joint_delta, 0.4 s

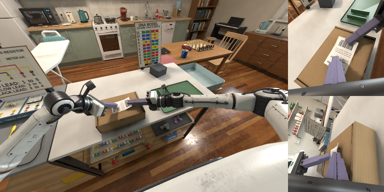R joints 59 56 -90 105 -7 8 -30, 516 -54 94, 46 84 -29, 2 -34 -94, 0. L joints 43 33 -47 111 -127 70 5, 518 34 97, 42 -53 -74, -78 -62 0, 0. Torso joints 369. Base. Head -17 46. Camera 147 -24 519, 67 -21 -72, -30 -96 0

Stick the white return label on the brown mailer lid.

R516506490508501494508516 L496497496494495494498501 B500500500 E500499
